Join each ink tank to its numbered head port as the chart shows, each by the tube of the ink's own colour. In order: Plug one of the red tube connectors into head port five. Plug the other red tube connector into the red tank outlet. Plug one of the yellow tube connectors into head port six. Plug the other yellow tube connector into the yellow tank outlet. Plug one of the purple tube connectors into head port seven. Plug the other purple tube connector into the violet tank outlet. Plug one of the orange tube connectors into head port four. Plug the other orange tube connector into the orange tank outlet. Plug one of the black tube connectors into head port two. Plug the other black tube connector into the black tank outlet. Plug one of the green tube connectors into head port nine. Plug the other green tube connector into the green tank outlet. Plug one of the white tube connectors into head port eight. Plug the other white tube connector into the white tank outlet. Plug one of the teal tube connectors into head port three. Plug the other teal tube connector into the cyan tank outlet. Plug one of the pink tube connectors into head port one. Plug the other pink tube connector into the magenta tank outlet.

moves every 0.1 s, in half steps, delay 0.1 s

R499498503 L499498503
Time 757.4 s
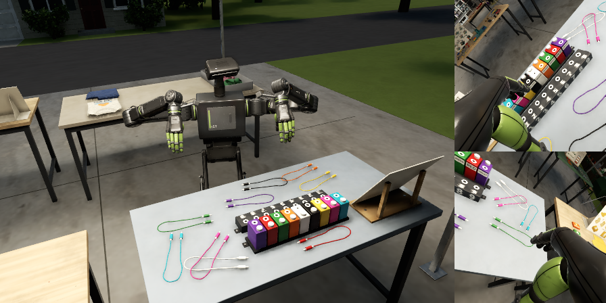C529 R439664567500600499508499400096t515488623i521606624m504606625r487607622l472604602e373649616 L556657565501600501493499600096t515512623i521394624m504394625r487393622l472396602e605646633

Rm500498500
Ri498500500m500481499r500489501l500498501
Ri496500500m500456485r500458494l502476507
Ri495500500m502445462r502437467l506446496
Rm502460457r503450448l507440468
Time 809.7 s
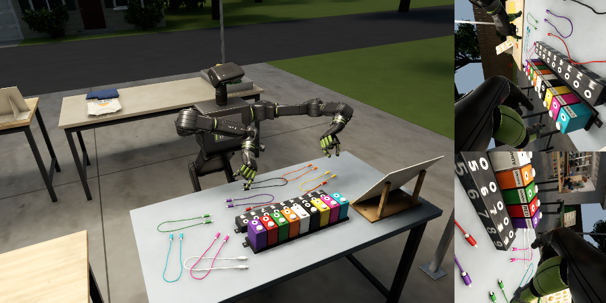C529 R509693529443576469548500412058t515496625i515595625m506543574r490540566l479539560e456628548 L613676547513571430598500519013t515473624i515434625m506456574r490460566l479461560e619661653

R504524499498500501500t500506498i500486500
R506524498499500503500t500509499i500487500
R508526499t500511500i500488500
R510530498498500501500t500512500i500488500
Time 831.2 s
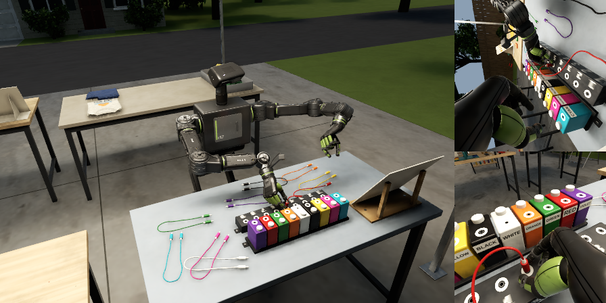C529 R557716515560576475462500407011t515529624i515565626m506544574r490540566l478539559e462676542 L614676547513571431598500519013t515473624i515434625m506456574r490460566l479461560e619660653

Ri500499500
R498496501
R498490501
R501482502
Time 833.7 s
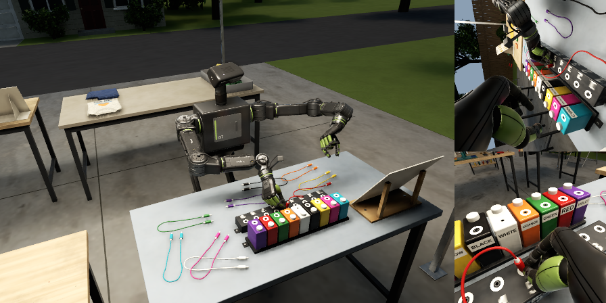C529 R555718515560576475462499408000t514543622i517554624m507543572r490540564l478539558e462678542 L613676547513571430598500519013t515473624i515434625m506456574r490460566l479461560e619661653

R506504504r500500499
Rm500500499
R506506504
R506504504l501501499
R508494503
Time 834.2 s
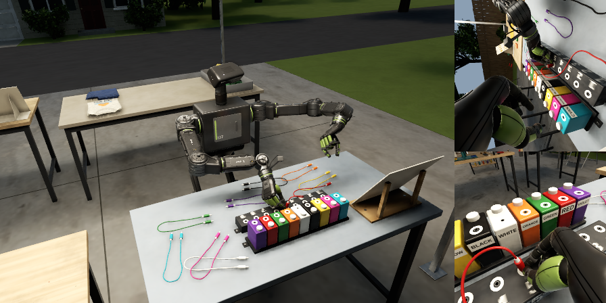C529 R555719515560576475462499408000t514542622i517554624m507544571r490541563l478539558e462678542 L613676547514571430598500519013t515473624i515434625m506456574r490460566l479461560e619661653

R508484503
R508484503
hold
hold
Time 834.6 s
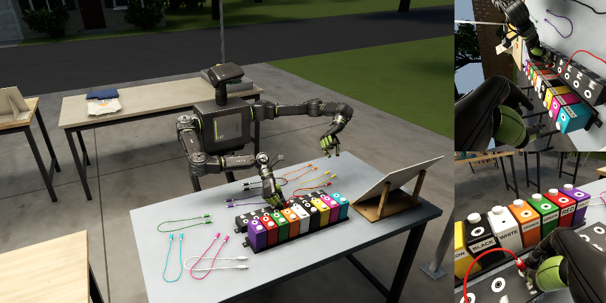C529 R556717515559577475462500408000t514542622i516555625m507544571r490541563l479540557e462677542 L613676547513571431598500519013t515473624i515434625m506456574r490460566l479461560e619661653

Rt502501500i501496499
Rt502495501i500501500m500500501r500500501l500499501
Rt501489502i499507500m500500502r500500502l500500502
Rt501488502i499508500l500500502
Rt501491501i499507500m500500502r500500502l500500502
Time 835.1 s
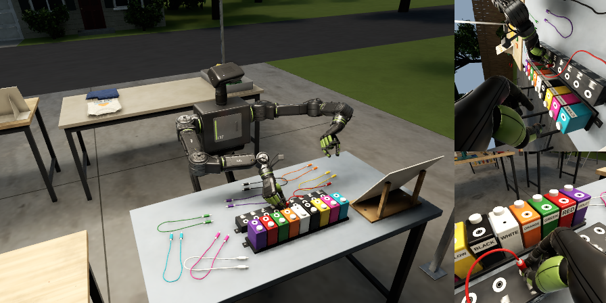C529 R556717515560576475462500408000t514538623i516559625m507544572r490540564l479539558e462677542 L613676547514571430598500519013t515473624i515434625m506456574r490460566l479461560e619661653

hold
hold
Ri500499500
hold
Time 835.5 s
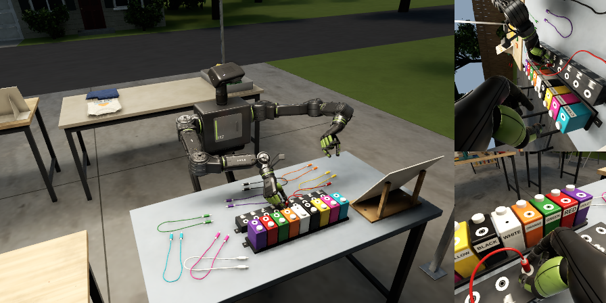C529 R557717515560576475462500407010t515529624i515565625m507544574r490540566l479539560e462677542 L614676547514571431598500519013t515473624i515434625m506456574r490460566l479461560e619660653

R496498501
R498492501
R502482499t500501500
R503480501
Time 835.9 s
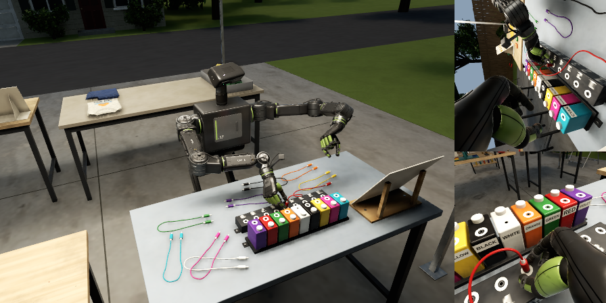C529 R557716515560576475462500407010t515529624i515564625m507544574r490540566l479539560e462677542 L614676547513571430598500519013t515473624i515434625m506456574r490460566l479461560e619660653

hold
hold
hold
R496500500t499504500i500496500
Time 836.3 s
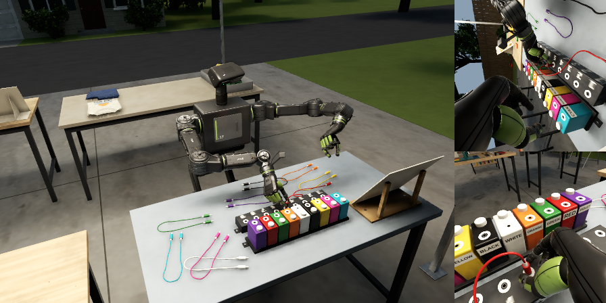C529 R557714515560576475462500407009t515530624i515564625m507544574r490540566l479539560e463676542 L613676547513571430598500519013t515473624i515434625m506456574r490460566l479461560e619660653

R495500498e502494499
Rt500504500i501496500
Rt500504500i500499500
Rt500504500i500501500
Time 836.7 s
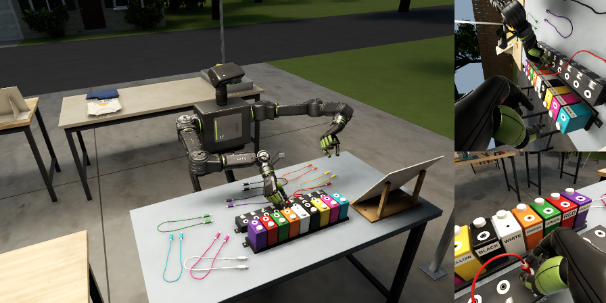C529 R557714515560576475462500407004t515533624i515561625m507544574r490540566l479539560e462675542 L613676547513571431598500519013t515473624i515434625m506456574r490460566l479461560e619661653

R496500501t500504500
R496506501t500500499i500498500
R494510502t502514495i503484495m500500499r500500499l500500499
R494512502t503523490i505474489m500500497r500500497l501500497
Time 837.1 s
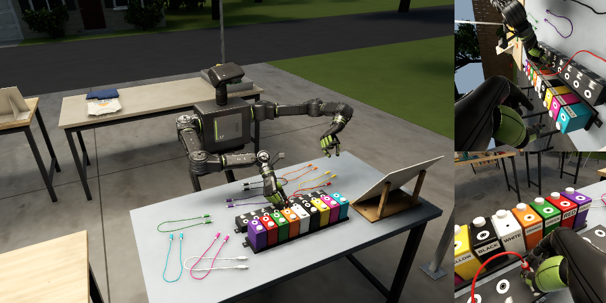C529 R557715515560576475462500407001t515537624i515562626m507544574r490540566l479539560e462676542 L613676547513571430598500519013t515473624i515434625m506456574r490460566l479461560e619661653

R497514503t502518493i503481492
R499518503t502522491i504479491m500500497r500500497l501501497
R500520504t502525488i505476488m500500497r500500497l501500498
Rt503520490i504479490m500500497l500500498
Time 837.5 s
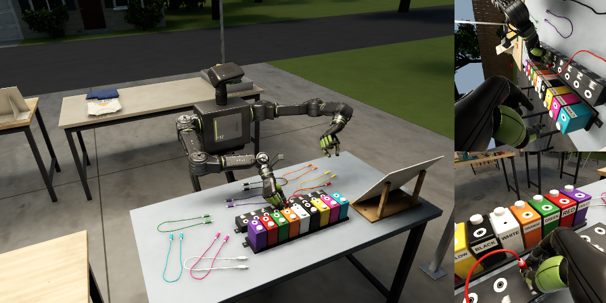C529 R556717515560576475462499408000t515543622i516555623m507544571r490540563l479540557e462677542 L613676547514571430598500519013t515473624i515434625m506456574r490460566l479461560e619661653

Rt503516492i503482491m500500497r500500497l500500498
Rt504517492i504481491m500500497l500500498
R507508502i503480490m500500497r500501498l500501498
R507508502t503512495i501485493
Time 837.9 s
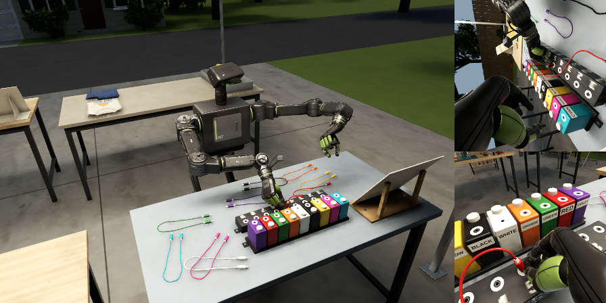C529 R555718515560576475462499408000t514545621i518554623m507544567r490540559l479540554e462678542 L613676547513571430598500519013t515473624i515434625m506456574r490460566l479461560e619661653

Rt504507497i502490496m499500500l500501500
Rt502497502i499503501m499500509r500499507l500499507
R504506505t502499501i500500501m500500507r500499506l500498506
R506504504t502500501l500499503
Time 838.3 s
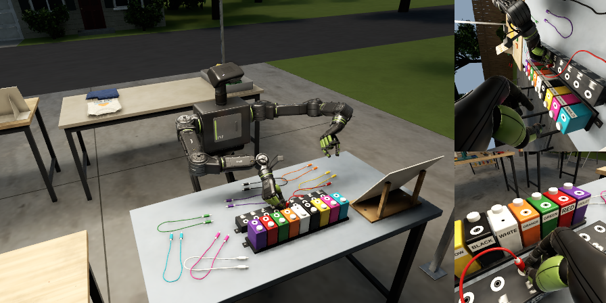C529 R556718515560576475462500408000t513544621i517555623m506544568r491541560l479540555e462678542 L613676547513571430598500519013t515473624i515434625m506456574r490460566l479461560e619661653

Ri500497499r499501500
R505492502m500500499
R505484502
R505484502
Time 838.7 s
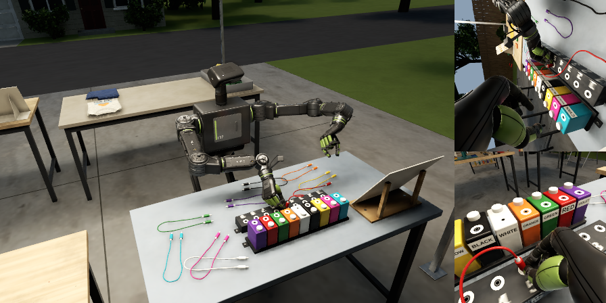C529 R556718515560576475462500408000t513544622i516557624m507544572r490541564l478539558e462678542 L613676547514571430598500519013t515473624i515434625m506456574r490460566l479461560e619661653

hold
hold
R503492503
hold
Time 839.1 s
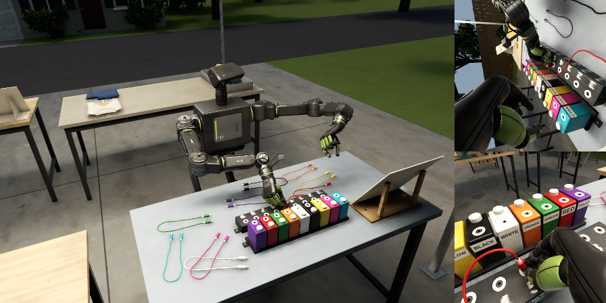C529 R556717515560576475462500408000t513543622i516557624m507544572r490541564l478539558e462677542 L613676547514571430598500519013t515473624i515434625m506456574r490460566l479461560e619661653

Rt503502500r500500499l501500499
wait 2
Rt503500500i501497499
Rt503494501i500501500m500500501r500500501l500500501
Rt502488502i499505501m500500502r500500502l500500502
Rt502487502i499506501
Ri499505501m500500502r500500502l500500502
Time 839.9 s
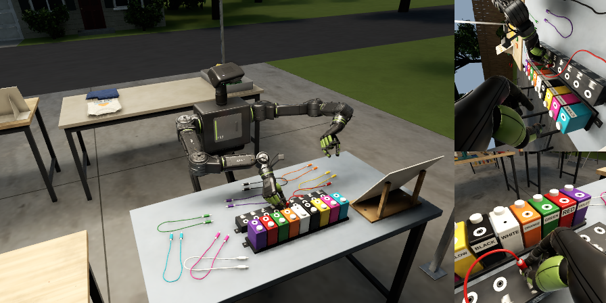C529 R557717515560576475462500407002t515535624i515561625m507544573r490541564l479539558e462677542 L614676547513571430598500519013t515473624i515434625m506456574r490460566l479461560e619661653

Ri499504500
Ri500502500
Ri500500499
Ri500499500
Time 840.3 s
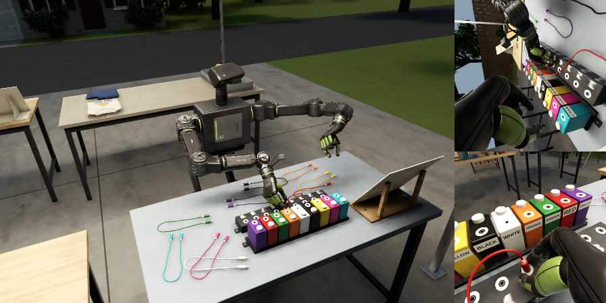C529 R557716515560576475462500407010t515530625i515565625m507544575r490541566l478539560e462677542 L614676547514571431598500519013t515473624i515434625m506456574r490460566l479461560e619661653

hold
R499492498
R501484497
R503482497
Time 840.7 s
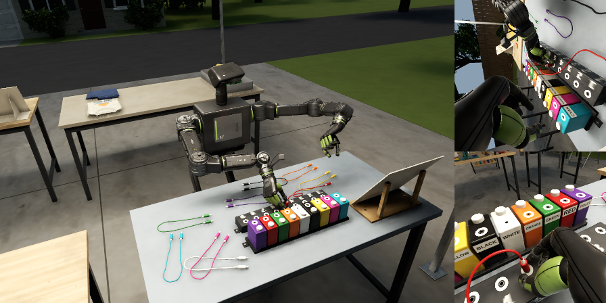C529 R557716515560576475462500407010t515529625i515564625m507544575r490541566l478539560e462677542 L613676547513571430598500519013t515473624i515434625m506456574r490460566l479461560e619661653

hold
hold
hold
R497498503t500506500i501495500
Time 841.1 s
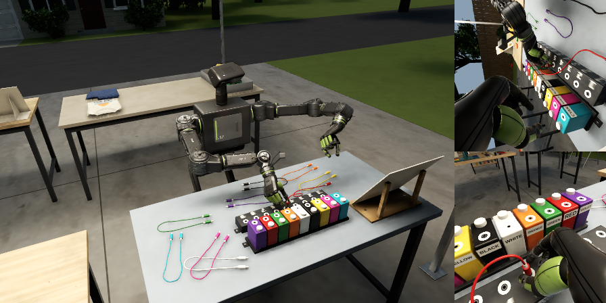C529 R557714514560576475462500407010t515529625i515564625m507544575r490541566l478539560e463676542 L613676547513571430598500519013t515473624i515434625m506456574r490460566l479461560e619661653

hold
R499498503t500506500i501494500
R499498503t500506500i500499500
Rt500502499i500498499
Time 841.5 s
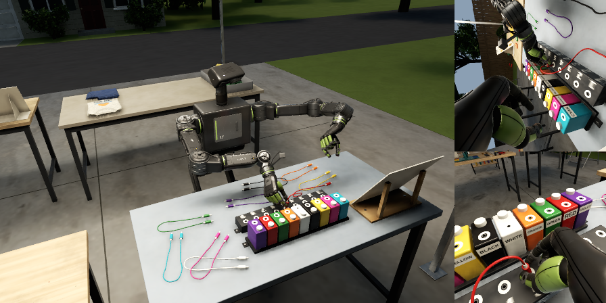C529 R557714515560576475462500407003t515534625i516560626m507544575r490541566l478539560e463676542 L613676547513571430598500519013t515473624i515434625m506456574r490460566l479461560e619661653

Rt502517493i503482493m500500498r500500499l501500499e504494500
R496506501t504531485i506467484m500500497r500500497l501500497
R494510500t506541476i509459474m500500497
R493516503m500500497r500500497l501500497
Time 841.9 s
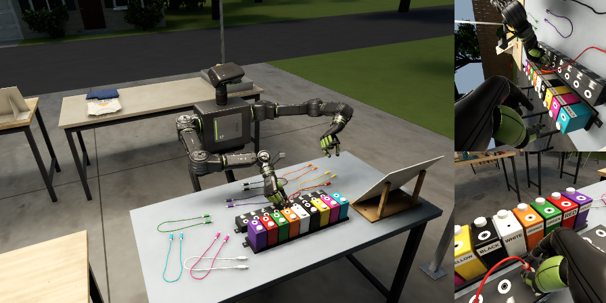C529 R558715515560576475462500407000t515537624i516559625m507544573r490541565l479539559e463675542 L613676547513571430598500519013t515473624i515434625m506456574r490460566l479461560e619660653

R495520504i508461475m500500497r500500497l501500498
R497524503t505538477m500500497l500500498
R499528503t505538478m500500497r500500497l500500498
R498526505
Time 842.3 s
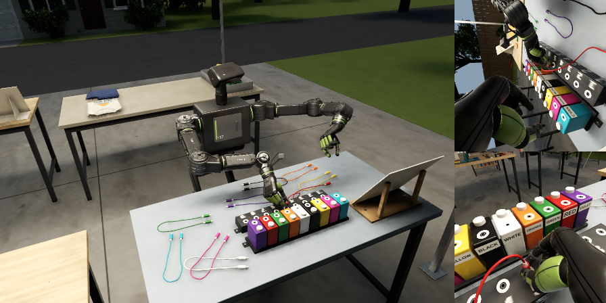C529 R557716515561575474462499407000t516539623i516560625m507544569r490540561l479539555e462677542 L613676547514571430598500519013t515473624i515434625m506456574r490460566l479461560e619660653

Rt504537478m500500497r500501497l500501498
hold
R499518503m500500497r500501498l500501498
hold
Rt505537478m500501498r500501499l500501499
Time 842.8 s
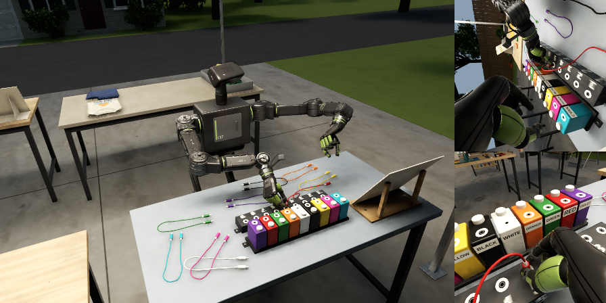C529 R557717515561575474462499407000t516540623i516560625m507544565r490541558l478540552e462677542 L613676547513571430598500519013t515473624i515434625m506456574r490460566l479461560e619661653

hold
R497518503
Rm500500499r499501499l500501499
R499516503
R499508503
R500498504
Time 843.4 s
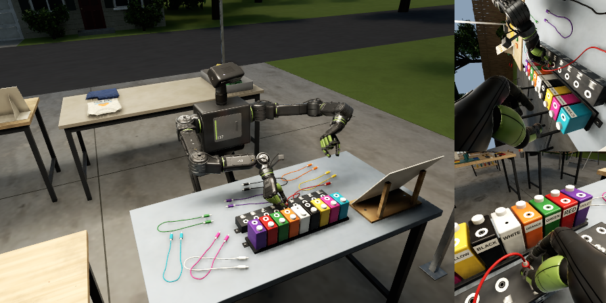C529 R557717515561575474462499407000t517540623i516560625m507545563r490543556l478542551e462677542 L613676547514571430598500519013t515473624i515434625m506456574r490460566l479461560e619661653

R500498504
R500498504
hold
hold
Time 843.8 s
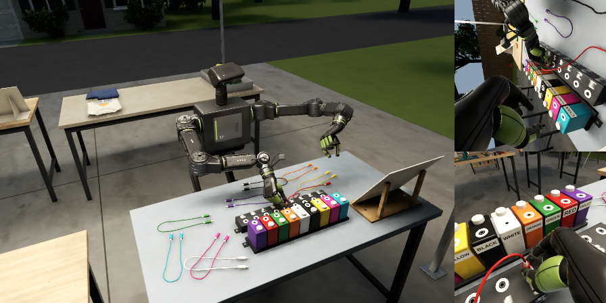C529 R557716515560576475462500407000t516540623i516560625m507545563r489543556l478542551e463677542 L613676547513571431598500519013t515473624i515434625m506456574r490460566l479461560e619661653

Rt504529485i506467483 L498506507500488500500
Rt501511496i502488496 L498516511500476500500
Rt500499500i500501500 L499522515500468500500
Rt500497500i500503500 L499522515500464500500
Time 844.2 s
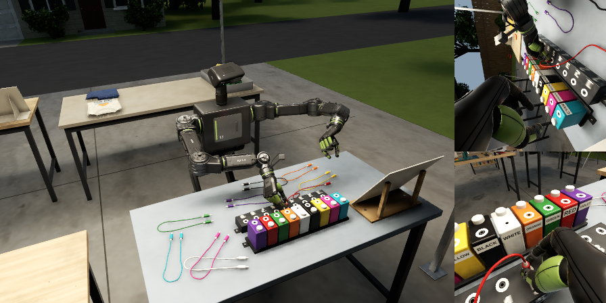C529 R557716515560576475462500407000t516539623i516561626m507545562r489543556l478542551e463677542 L614679549522571433595500531013t515473624i515434625m506456574r490460566l479461560e620661657

Rt500495500i499504500 L499522513500464500500
R494498502t500489500i499505499m500499505r500500503l501498503 L499524513500464500500
R484488504500498500500t500491501i499505499m500498507r500499504l501497505e487488494 L497524514500464500500
R473474508500496500500i500503500m499499508r500498507l500499503 L497524516500464500500
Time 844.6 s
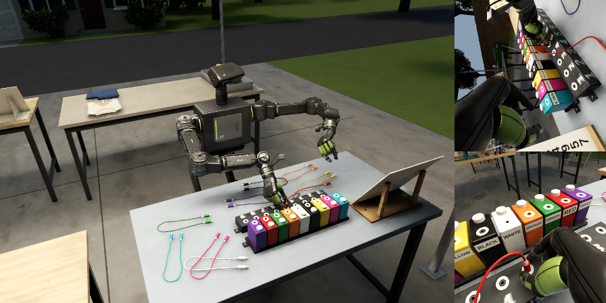C529 R557716516560576476463500407009t515531623i515567625m507544565r490542558l478541552e463677542 L615685552539571442583500556013t515473624i515434625m506456574r490460566l479461560e620662664

R467462519502492506500i500498500m500498504r500499504l501498503 L499524515500464500500
R464456529505490513500m500499503r500501503l501498503 L499524513500464500500
R468458535508488522500i500497500m500500502r500500502 L499524513500464500500
R474458538509484529500r500500502 L500524513500464500500
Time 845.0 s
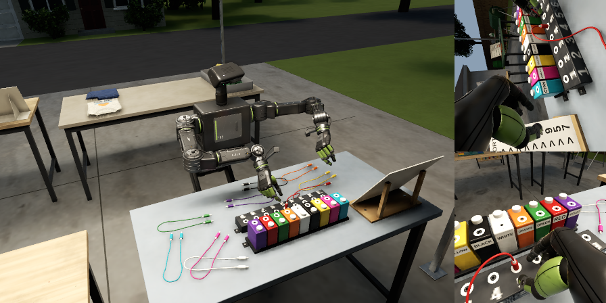C529 R550709521556581481468500405012t515528624i515567625m507542571r490542563l479538557e457672540 L616690555554571454565499576013t515473624i515434625m506456574r490460566l479461560e619663668

R473462531507480529500m500501502l500501501e492452497 L500524513500464500500
R468468516505476526500r500500502 L500524513500464500500
R463476499504472522500l500501501 L500524513500462500500e501500485
R462480484503468518500r500499501l500500501 L500524513500462500500e502502478
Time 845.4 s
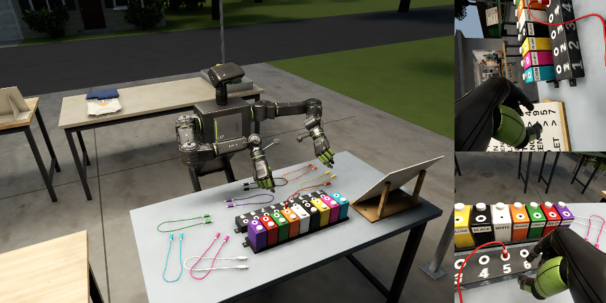C529 R543702526540591493485500401012t515528624i515567625m507543573r490541565l478539558e454663539 L617696559564571471542499591013t515473624i515434625m506456574r490460566l479461560e619664667

R462484478502468516500 L500522511500464500500e501504474
R462484478500468517500 L500524513500464500500e501506470
R464482479498468518500 L500524513500464500500e501506468
R464484479497468516500 L500524513500464500500
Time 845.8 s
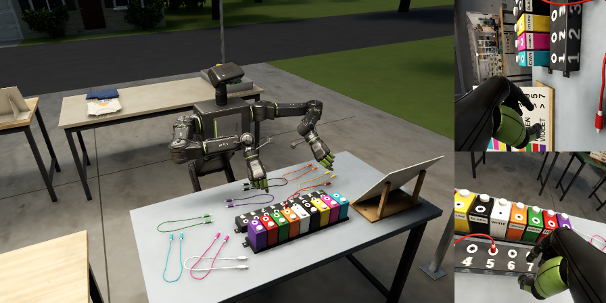C529 R535699522528596502509500400012t515528624i515566625m507543574r490540566l478539559e444659538 L618702562570571489516500599013t515473624i515434625m506456574r490460566l479461560e620664661

R462484478497468516500 L502522512499464498500
R462484478497468516500 L502524512499464498500
R462484480495466515500 L502524512500464500500
R462484480493466515500 L503524514500464500500
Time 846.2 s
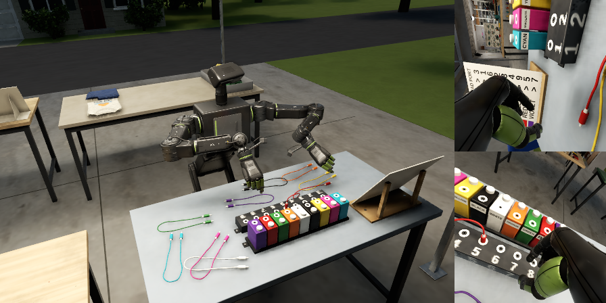C529 R527696517515599506533500406012t515528624i515566625m507543574r490540566l478539559e435656538 L619708565570571508488500599013t515473624i515434625m506456574r490460566l479461560e620666654

R462484480493468515500 L503526514502464499500
R461486483492468514500 L502528512502466499500
R461486483490468514500 L501538508500478500500
R461486483490468514500 L499544503500492500500e498510488
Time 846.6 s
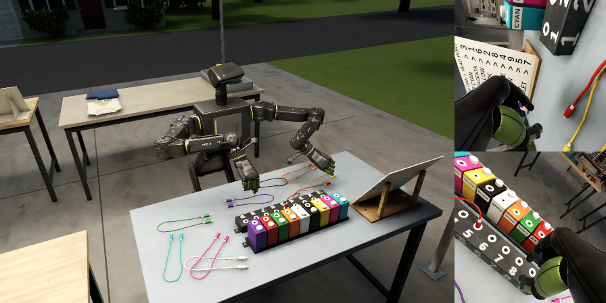C529 R518693513503600502555500417012t515528624i515566625m507543574r490540566l478539559e428655539 L620714568566571526464500593013t515473624i515434625m506456574r490460566l479461560e618669645

R463484482490468512500 L499530503e496508491
R461484483489466511500 Le499502496
R461486483487466511500 L498498501500500500500
R461486483487468511500 L498496501
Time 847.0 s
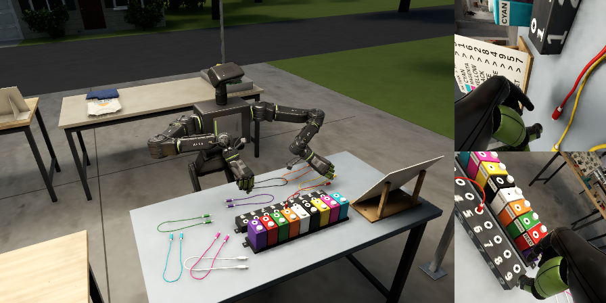C529 R510690508494600493574500433012t515528624i515566625m507543574r490540566l478539559e421653540 L620720569565571527462500592013t515473624i515434625m506456574r490460566l479461560e618671644

R461486483486468509500
R461486483486468508500
R460486485486468508500e466496513
R460486485486468508500
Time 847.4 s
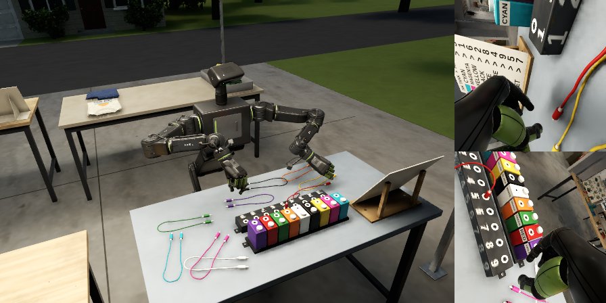C529 R502687504490598480588500453012t515528624i515566625m507543574r490540566l478539559e414654542 L620720569565571527462500592013t515473624i515434625m506456574r490460566l479461560e618671643

R459484483485466506500
R459486483485466506500
R459486483484468504500
R459486483484468504500
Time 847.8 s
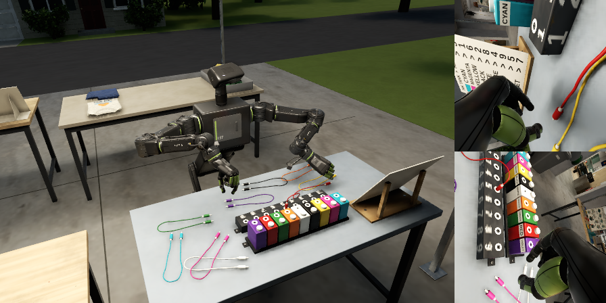C529 R493684500492594467597500477012t515528624i515566625m507543574r490540566l478539559e406654545 L620720569565571527462500592013t515473624i515434625m506456574r490460566l479461560e618671644

R459486483484468502500
R459486483483466500500
R457488482483466500500
R457488482483468500500
